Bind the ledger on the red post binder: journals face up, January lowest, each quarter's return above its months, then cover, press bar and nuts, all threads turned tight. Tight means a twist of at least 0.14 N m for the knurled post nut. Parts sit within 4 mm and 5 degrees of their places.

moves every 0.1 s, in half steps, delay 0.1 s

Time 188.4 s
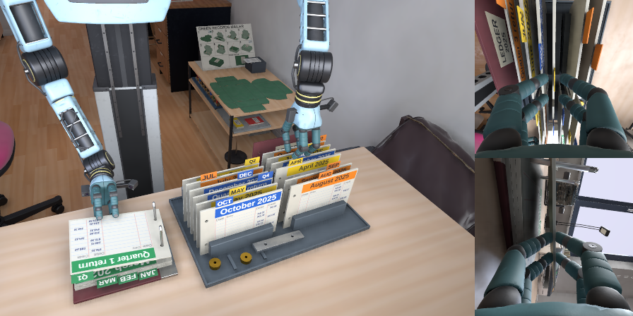C537 R425657398539500408513401505000t518494630i519507630m481507630r481494630e367597479 L541623432500600500543500410015t519516631i519484631m481484631r481516631e537531499

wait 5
Rt500511495i500480489m500480488r500519489 L496506502t500496500i500504500m500505500r500496500
Rt499500500i500499500m500501500r500501500 L496518502
R495498503t500498500i500502500m500502500r500498500 L497534499m500504500
R488500503t500496500i500504500m500504500r500496500 L497544499t500498499i500504499m500504498r500496499
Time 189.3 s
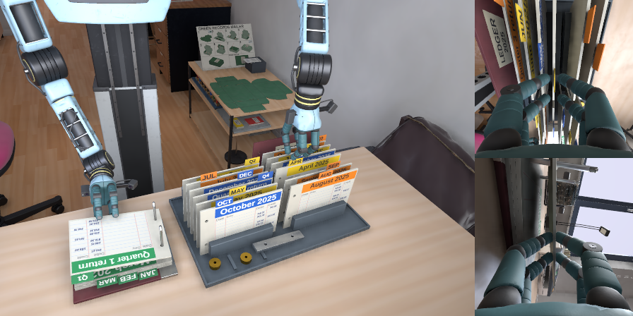C537 R425657398539500408513401505000t518493630i519509631m481509631r481492630e367597479 L541625432500600500543500410009t519513631i519487631m481487631r481513631e537531498

R472500507t500494500i500505499m500506500r500494500 L498540501t500493497i500511496m500511495r500489496
R453498509t500493501i500506500r500494500 L498528501t500498500i500503499m500504499r500497499
R440498513r500494500 Lt500496498i500507497m500508497r500493497
R434498514i500503501 Lt500503502i500495502m500495502r500504502
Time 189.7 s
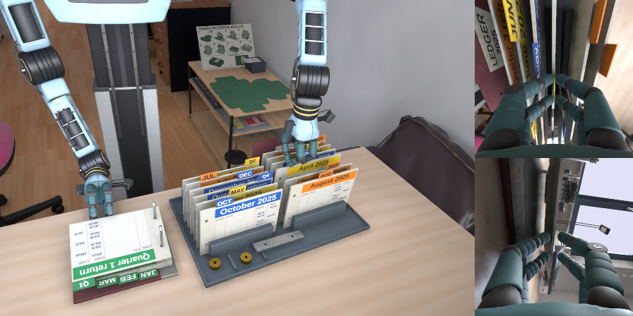C537 R420657398539500408513401505012t518486630i519514631m481514631r481485631e364597481 L541631431500600500543500410000t519509630i519493629m481493629r481508629e536533495

R445498510m500502500r500497500 Lt500503502i500495503m500494503
R463498506r500500501 Lt500504502i500494503m500493503r500505503
Rr500501500 Lt500502500i500497501m500497501r500502501
R490500502r500502500 Lt500500499
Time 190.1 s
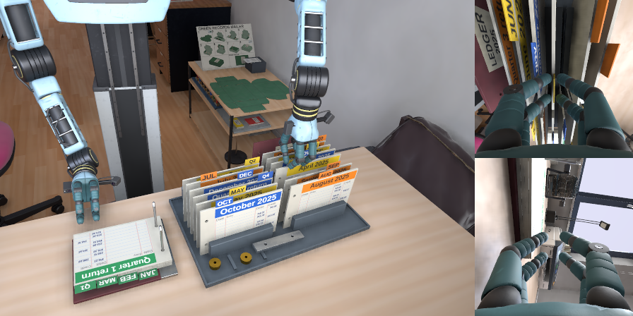C537 R412657400539500408512401505016t518484631i519516631m481516631r481482631e357598485 L541632431500600500543500410007t519512631i519488631m481488631r481512631e536534495

Lt500499500m500501500
Lm500501500
hold
hold
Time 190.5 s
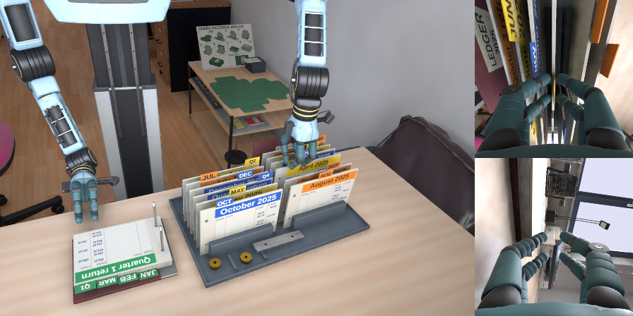C537 R412657400539500408512401505016t518484631i519516631m481516631r481483631e356598485 L541632431500600500543500410007t519512631i519488631m481488631r481512631e536534495

hold
R500480500t500494500i500505499m500505500r500495500 Lt500495500i500505500m500506500r500495500
R500458500
R501438502499496498500i500504500r500496500 L497498504t500494500i500505500r500495500
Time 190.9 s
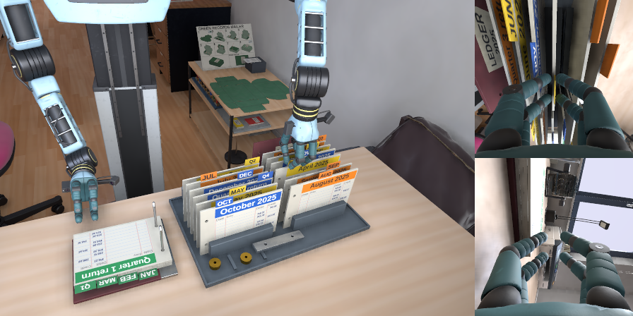C537 R412656400539500408512401505020t518482631i519518631m481518631r481482631e356598486 L541632431500600500543500410003t519509631i519490631m481490631r481510631e536534495

R503432501500492496500 Lt500499500i500505500m500501500r500495500
R506438499498486492500 Lt500494497i500508496m500509495r500492496
R512450497498480490500 L498498501t500485491i500523487m500524486r500478487
R516456497498474486500 L498494501t500476485i500534475m500535474r500467475
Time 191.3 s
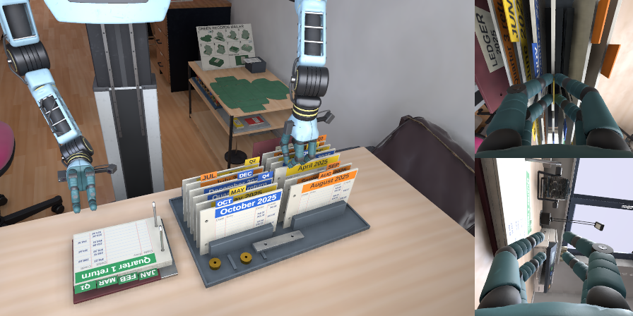C537 R413646400544500410510401505026t518479631i519521631m481521631r481479631e350597492 L541632432500600500543500410000t519507631i519493631m481493631r481507631e536534495

R521454497497470484500 L497486499t500475484i500535473m500536472r500465473
R524448495498464481500 L498458501t500476485
R529440495497458479500 L496426502t500477485
R534432493497450475500 L496380502
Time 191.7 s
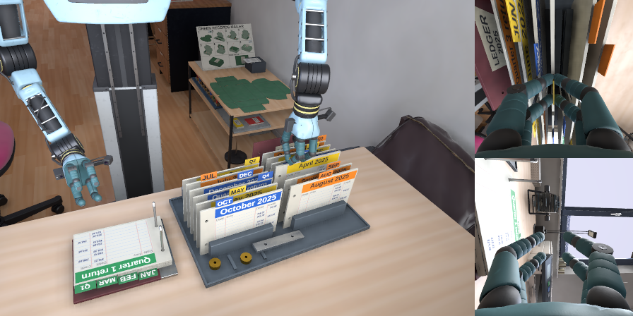C537 R417638399558494419499400507026t518479631i519521631m481521631r481479631e342596488 L541628431500600500543500410000t519505630i519494630m481494630r481506630e536533496

R539426493496446473500 L496344502
R542420491496440469500 L498318501
R545414492496434469500 L498310501
R549410490497430466500 L495324503503502501500
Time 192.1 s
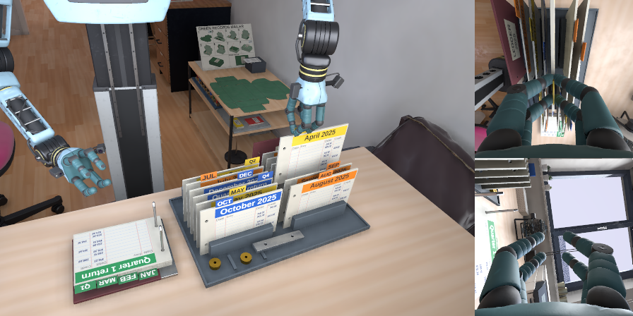C537 R425625398578482440482402506026t518479631i519521631m481521631r481479631e333593474 L541603431500600499543499410000t519505630i519494630m481494630r481506630e538528505

R549408490497430466500 L489348501502508504500
R548408488495432467500 L469390499497524512500
R548412488496434469500 L446428494493542523500
R547418491495438471500 L416462491484564536500
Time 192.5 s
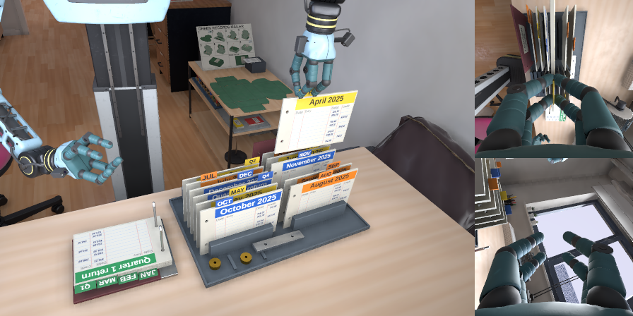C537 R433610397589465472462407497026t518479631i519521631m481521631r481479631e333588455 L538581431497600498536500407000t519505630i519494630m481494630r481506630e538525508

R543424493496444473500 L392480487475582545500
R537432494498450477500 L376484486463594548500
R533440495497456479500 L368478483453598551500
R527448496498462481500 L365462482443596549500
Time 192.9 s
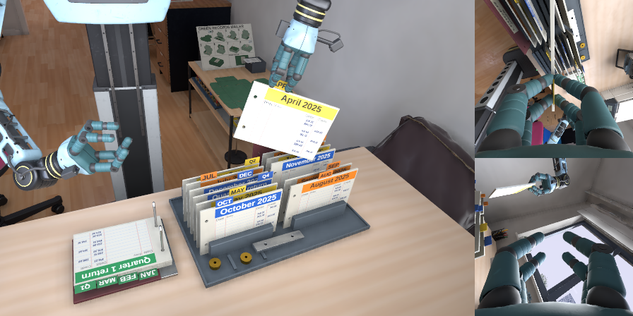C537 R440598396587451501452414485026t518479631i519521631m481521631r481479631e345584442 L521577428471595492493489401000t519505630i519494630m481494630r481506630e538525510

R523454498497470484500 L363448483435594549500
R519464498498476487500 L363436483427588548500e499500498
R515472499499482489500 L365430482419582545500e500498496
R509480500499486494500 L373434485420570540500
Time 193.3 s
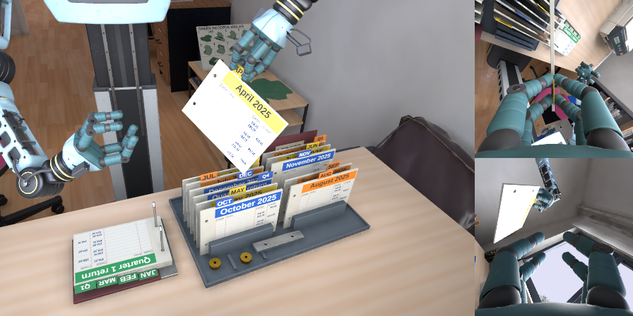C537 R445591396581444516448418477026t518479631i519521631m481521631r481479631e357580436 L498569425440579484453450427000t519505630i519494630m481494630r481506630e538526510

R505486502 L389444486424558536500
R501492502499496498500 L415458489442542527500
L444472493460526519500
L468484498i500535472m500535473
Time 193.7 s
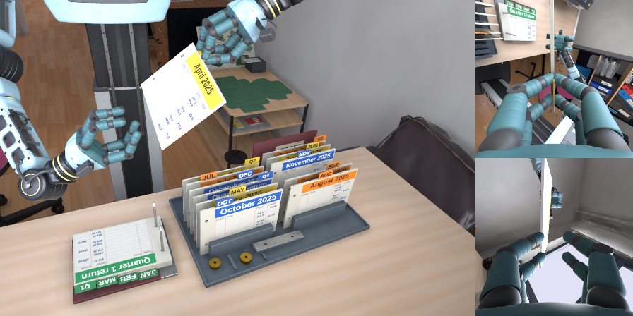C537 R446589395579442520447419475026t518479631i519521631m481521631r481479631e363578434 L481560422422559480448420469000t519505630i519494630m481494630r481506630e538526509

L485492501489506505500
L494496501495502503500
hold
hold
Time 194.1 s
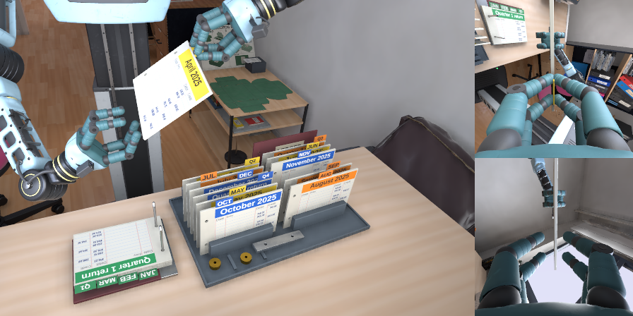C537 R446589395579442520447419475026t518479631i519521631m481521631r481479631e364578434 L479558422419555479450417476000t519505630i519494630m481494630r481506630e538527509

hold
hold
hold
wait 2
R503488505501500502500t500504500i500495500m500496500r500505500
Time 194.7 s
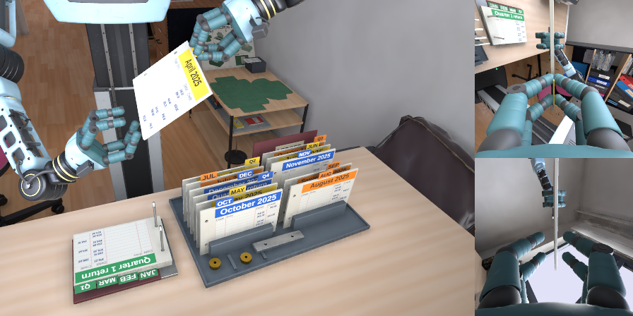C537 R446589395579442520447419475026t518479631i519521631m481521631r481479631e364578434 L479558422419555479450417476000t519505630i519494630m481494630r481506630e538527509

R508480507
R519470513501498502500t500504500i500495500m500496500r500505500
R529466515t500504500i500495500m500496500r500505500
R530470512t500504500i500495500m500496500r500505500
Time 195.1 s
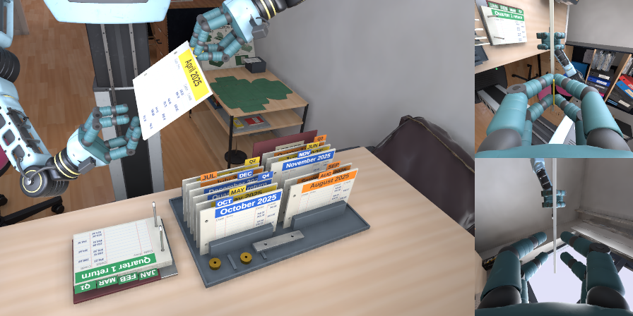C537 R447587396579443520448419474018t518482631i519517631m481518631r481483631e361578434 L479558422419555479450417476000t519505630i519494630m481494630r481506630e538527509

R522478509t500504500i500495500m500496500r500505500
R512486506t500504500i500495500m500496500r500505500
Rt500504500i500495500m500496500r500505500
Rt500504500i500495500m500496500r500505500
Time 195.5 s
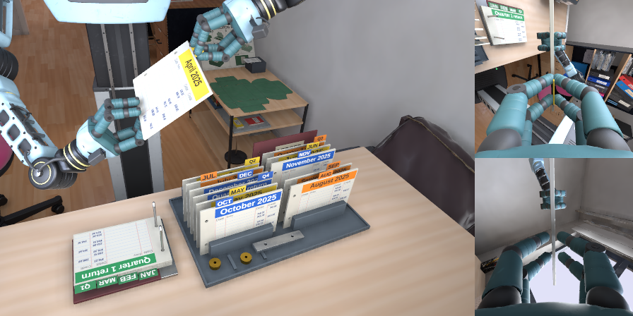C537 R452583398579443521448419474008t518487631i519512631m481514631r481489631e361577434 L479558422419555479450417476000t519505630i519494630m481494630r481506630e538527509

Rt500504500i500495500m500496500r500505500
Rt500504501i500499500m500496501r500500499
Rt501500500m500496500r500499499
Rt501509496i500483492m500487494r500516493
Rt500518489i500470481m500473483r500530482 Lt500478486r500466473
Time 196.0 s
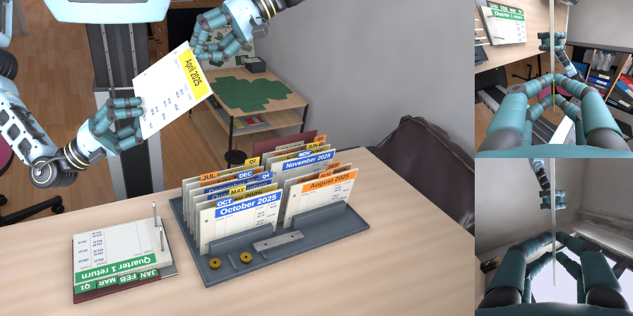C537 R452583398579443521448419474002t518491632i519510632m481510632r481490631e361577434 L479558422419555479450417476000t519505630i519494630m481494630r481506630e538527509

Rt500525484i500462471m500465473r500539472
Rr500537472
hold
R496500502498500501500
Lt500488494i500520488m500520489r500481489
Lt499500500i500501500m500501500r500500499
R496498502 L500496504t500502500i500498500m500498500r500502500
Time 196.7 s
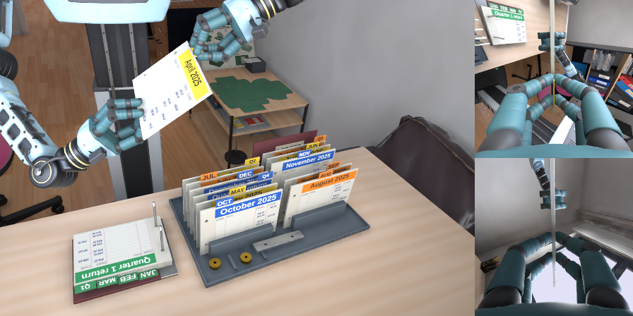C537 R452583398580443521449418474000t519493630i519507631m481507630r481493631e361577434 L479558422419555479450417476000t519506630i519493630m481494631r481506630e538527509

L504494505t500504500i500496500m500496500r500504500
L518484509t500508500i500492500m500492500r500508500
L539468512502500499500t500508500i500492499m500491499r500508500
R497498504500502500500 L546454514509494496500i500494500m500494500
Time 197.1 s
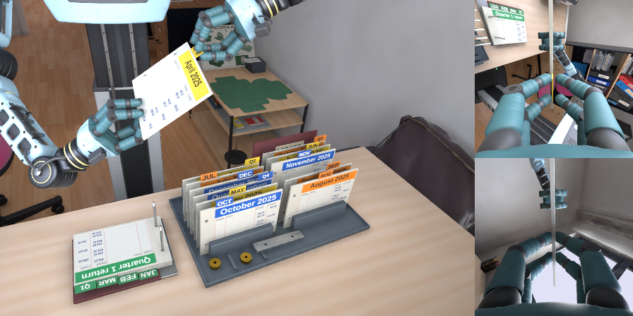C537 R452583397580443521449418474000t519493630i519507631m481507630r481493631e361577434 L481557422419555479450417476008t518512631i519487631m481488631r481512631e538527510

R495498503501504502500 L539446512522486490500i500498500
R486500502500514504500 L513448500540474481500
R472506502501528511500 L482458484561458471500
R454522502500548520500 L452480463572442461500e487446416
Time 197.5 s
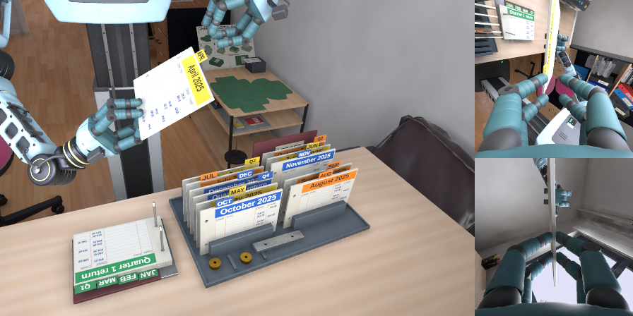C537 R452583398582445517449417477000t519493630i519507631m481508631r481493630e358578434 L487549424425563480448425460016t518516630i519484631m481484631r481516631e538525511

R436544501500568529500 L426510447576428455500
R425574505499584536500e373540600 L409546435572418451500
R421604506501592539500 L402580429566412449500
R424634507502594541500m500465473r500536474 L399616426558406446500
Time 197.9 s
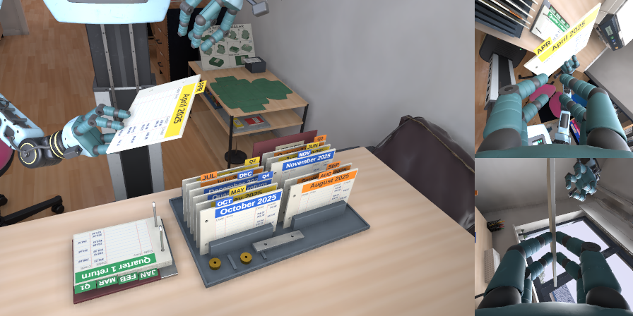C537 R442592396589459483457410495000t519493630i519507631m481508631r481493630e338583444 L476553415450586488459464416015t518516630i519484631m481483631r481516631e535516494

R425660505502594541500 L398648424550402443500
R425668505500596542500 L397680423539402442500e346482325
R424664503500596542500 L397708423530406442500
R427646506504592540500 L399726426519418447500
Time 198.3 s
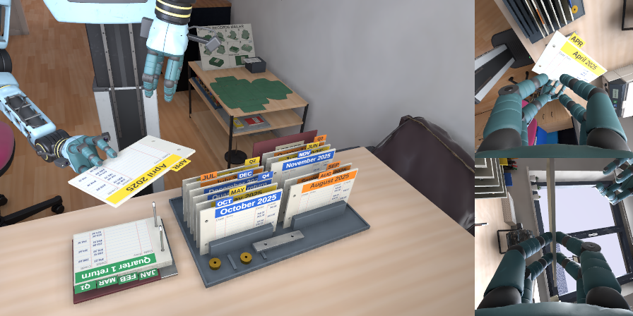C537 R430617395576477439481403512000t519493630i519507631m481508631r481493630e334593469 L461577402484599498504499400015t518516630i519484631m481483631r481516631e517508467

R435620507504582536500 L403730431509438458500
R451588510505566529500 L414706441501460473500
R471556509502544519500 L431662457498478486500
R486530509502526510500 L455608475
